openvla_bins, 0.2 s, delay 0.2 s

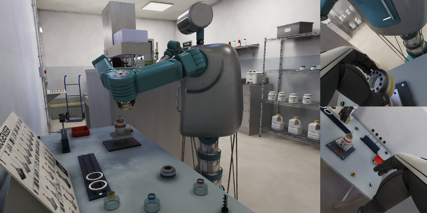R 12 -203 1394, 3 98 18, -89 11 -44, 96, tips 15 -12 123, 21 106 124, 4 106 125. L -168 -12 1037, 3 99 17, -72 14 -68, 50, tips 15 -12 125, 24 -77 126, 6 -77 126. Base. Camera 393, -3 -98 -18

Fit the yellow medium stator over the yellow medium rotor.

128 128 128 128 128 128 255 128 128 128 128 128 128 128 128 128 119 134 140 128 122 126 94 128 128 128 128 128 128 128 128 128 128 128 128
